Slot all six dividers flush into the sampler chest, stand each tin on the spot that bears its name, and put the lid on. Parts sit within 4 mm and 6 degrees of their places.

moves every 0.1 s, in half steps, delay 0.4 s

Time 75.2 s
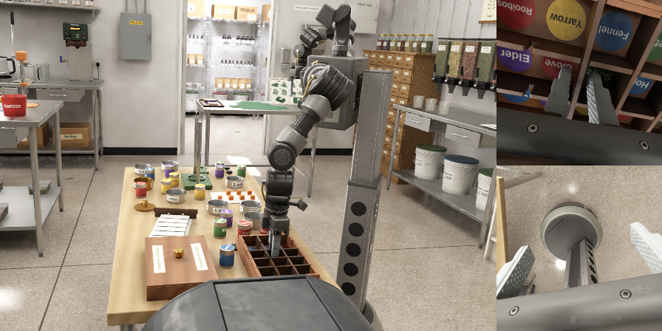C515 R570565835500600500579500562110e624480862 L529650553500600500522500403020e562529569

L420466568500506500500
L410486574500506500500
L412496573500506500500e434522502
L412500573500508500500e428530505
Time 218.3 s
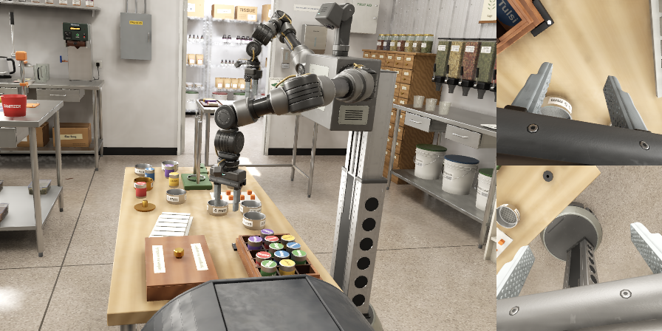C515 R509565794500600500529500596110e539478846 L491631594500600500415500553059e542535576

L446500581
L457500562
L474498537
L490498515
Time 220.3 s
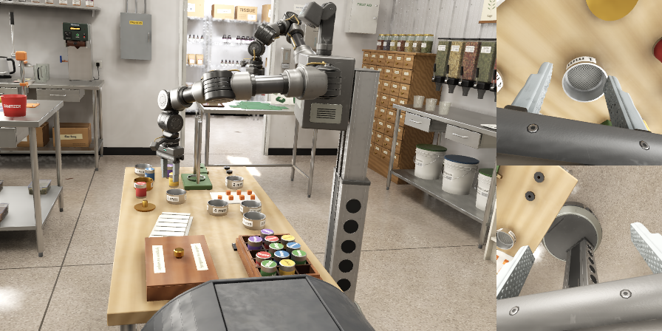C515 R513565814500600500552500586110e555478857 L432631663500600500431500572059e476539629

L504498498 B522499456
B515499471
L501498496 B508499485
R500498496 B502500490
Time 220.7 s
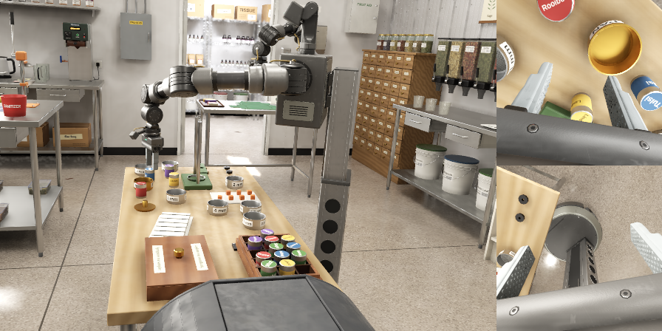C515 R519565830500600500568500573110e570478863 L409631700500600500447500585059e445539657

L501498492 B500500483
L502498498 B500500472
B500500472
B500500485
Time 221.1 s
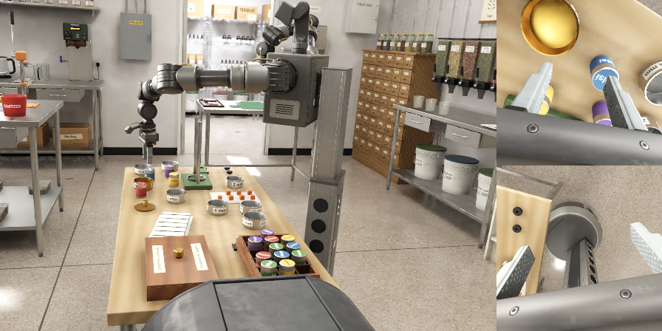C515 R524565837500600500575500566110e578478865 L401631718500600500456500590059e433539672

L500500500
hold
L497502492
hold
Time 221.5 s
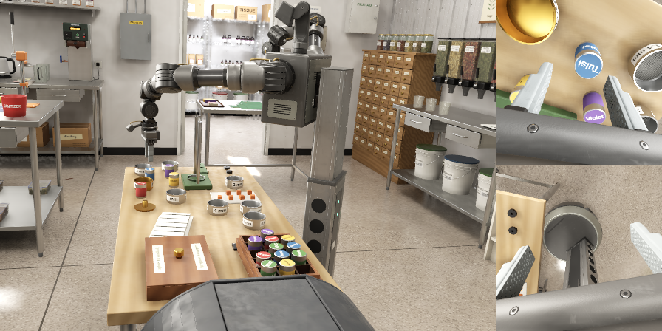C515 R532564839500600500579500561110e587478863 L402631728500600500462500592059e430539680

hold
R502502504
hold
hold
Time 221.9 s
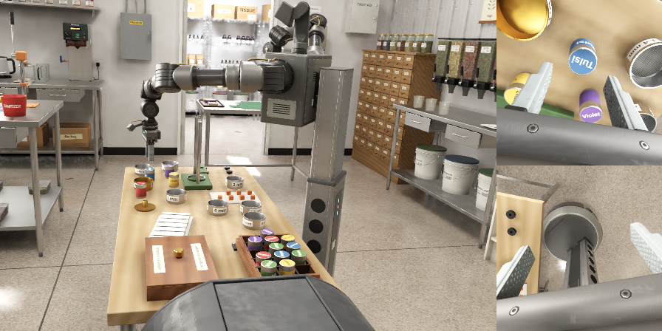C515 R532564839500600500580500560110e587478863 L401631729500600500462500593059e430539680

hold
hold
L501518506
L499536512
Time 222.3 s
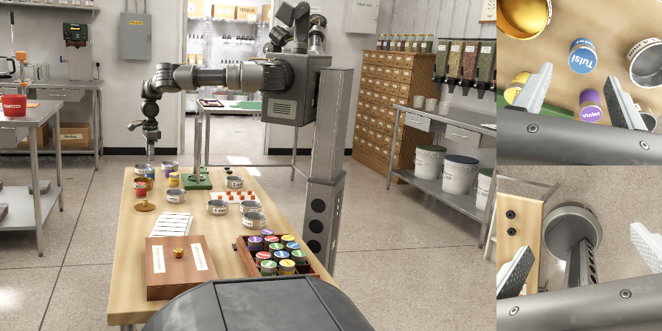C515 R532565839500600500580500560110e587478863 L402631729500600500462500593059e430539680

L499548508
L499544504
L500530500
hold
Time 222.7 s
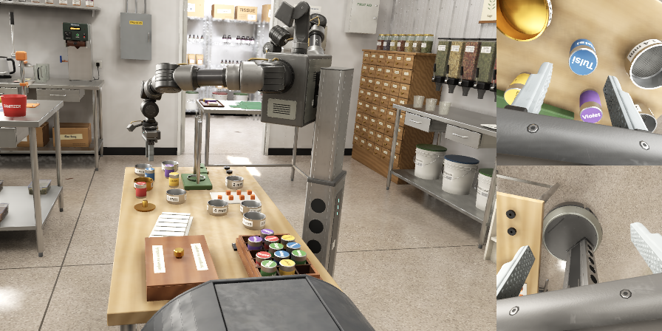C515 R532565839500600500580500560110e587478863 L402633729500600500462500593059e430541682

L500500500
hold
hold
L500502500
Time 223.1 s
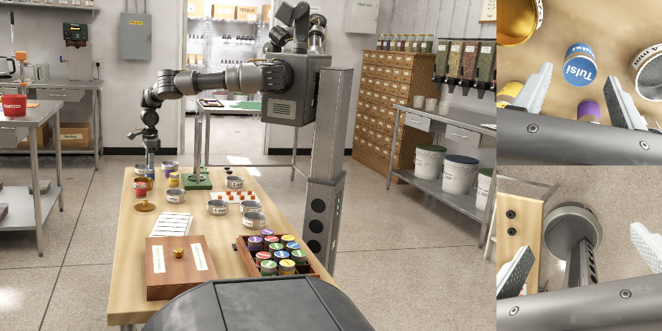C515 R532565839500600500580500560110e587478863 L401641730500600500462500593059e431545684

L502506500
L502510500
L500510500
L500510500
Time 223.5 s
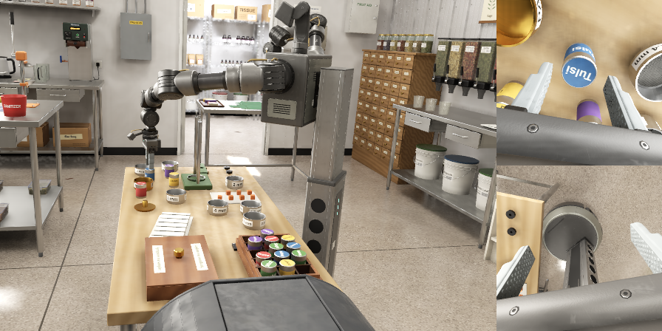C515 R532565839500600500580500560110e587478863 L401641730500600500462500593059e431545684

L500510500
L500512498
L500512498
L500512500
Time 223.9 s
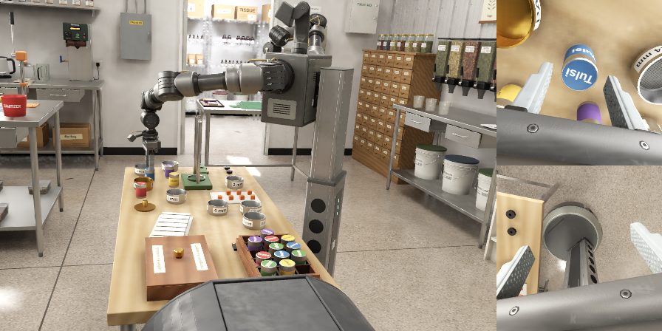C515 R532565839500600500580500560110e587478863 L402643730500600500462500593059e431547685

L500510500
L500508500
hold
hold
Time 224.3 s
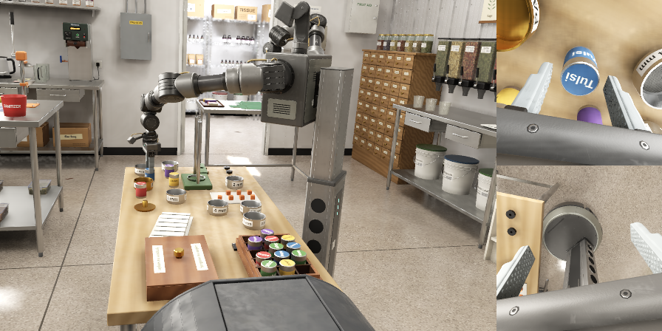C515 R532565839500600500580500560110e587478863 L402645730500600500462500593059e432548685

L500500500500500500476
hold
hold
hold
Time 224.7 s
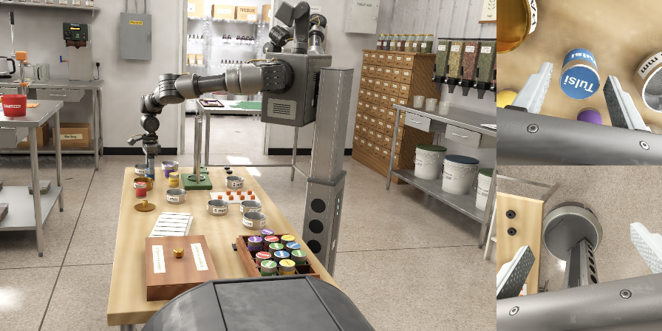C515 R532565839500600500580500560110e587478863 L402647730500600500462500593059e432549686

hold
hold
L500500500500500500492
hold
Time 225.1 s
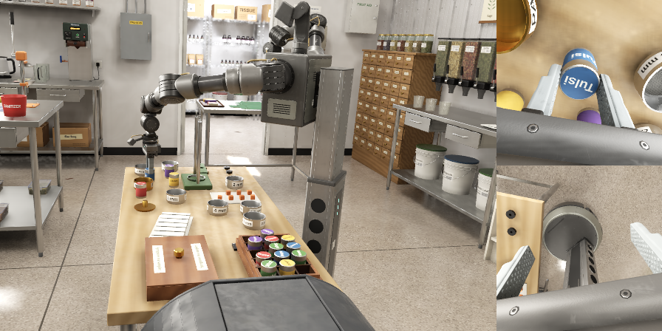C515 R532565839500600500580500560110e587478863 L402647730500600500462500593041e432549686

hold
L502476500
L502450498
L501418494
L506406485e489430463
L519414455500498500500e490422433
L537442423500496500500
L546466400500494498500
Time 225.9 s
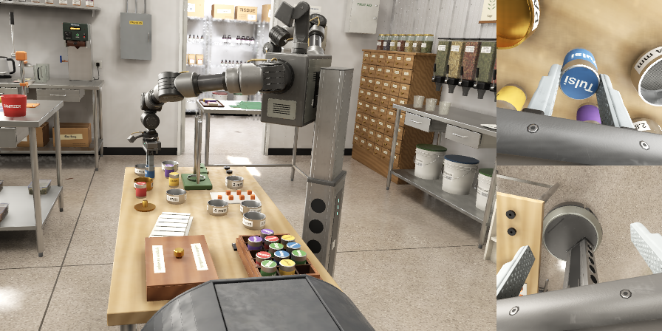C515 R532565839500600500580500560110e587478863 L402642730500600500462500593040e431546684

L547486393500492498500e506474388
L549496391500490498500e513474394
L553500395500490498500
L556500396500490498500
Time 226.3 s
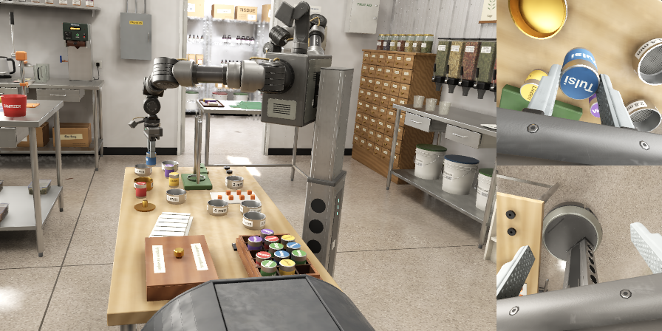C515 R532565839500600500580500560110e587478863 L407625720499600500461499592040e429532664

L556500398500490500500
L558500396500488500500
L558500396500488498500
L558500398500488498500
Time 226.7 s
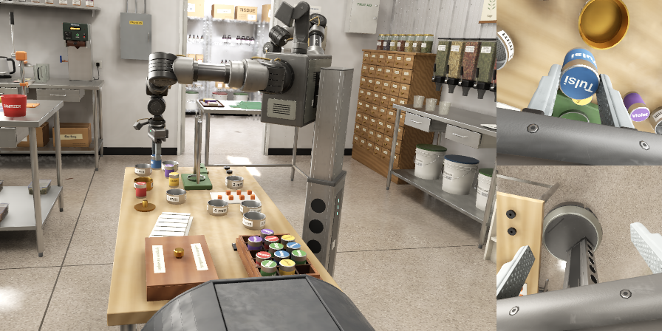C515 R532564839500600500580500560110e587478863 L416624700500600500455499589040e431529647

L560500400498488500500e559502404
L562500402498488500500e567502403
L564500401500488498500e577508408
L564500401500486498500e589510404
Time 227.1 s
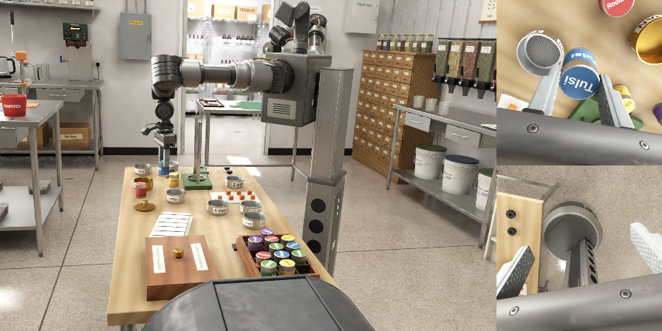C515 R532565839500600500580500560110e587478863 L427624679500600501448499586040e439530625

L565500403500486500500
L567500403500488500500
L567500403500488500500
L567500405498488500500
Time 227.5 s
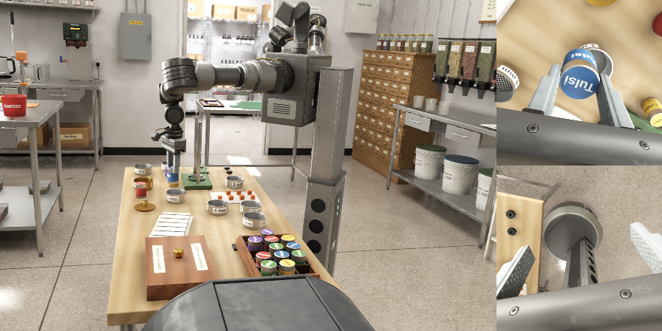C515 R532565839500600500580500560110e587478863 L442624655500600500440500580040e458531599

L569500409498486500500e628510440
L573500408500486498500e633492449
L573500408500488498500e628470462
Re498498500 L573500408500488500500e626450474
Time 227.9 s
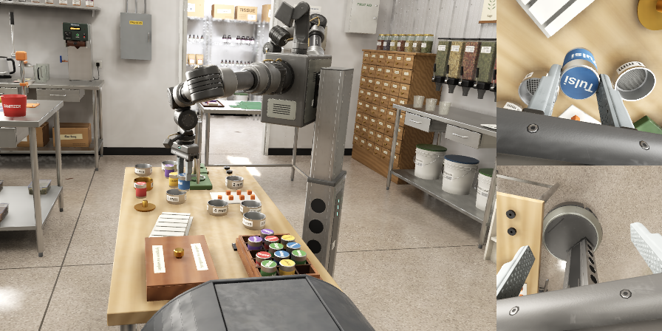C515 R532565839500600500580500560110e587478863 L453624638500600501434499575040e476534585

L574500410498488500500e619448485
L574498410498488500500
L574498412500488500500
L578500414500490500500
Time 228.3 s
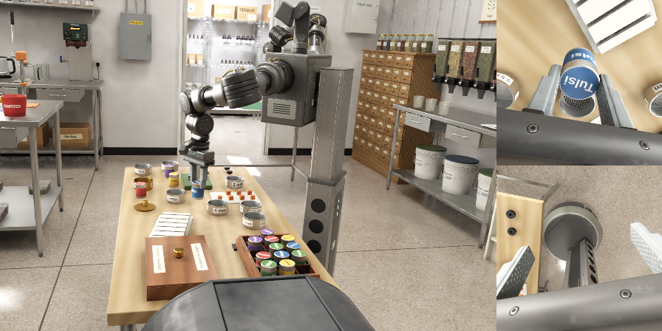C515 R532565839500600500580500560110e587478863 L468624619500600501427500568040e503533575

L580500416500490500500e613484516
L580500416500490500500e607488521
L580502416500490500500e596490524
L581506419498492500500
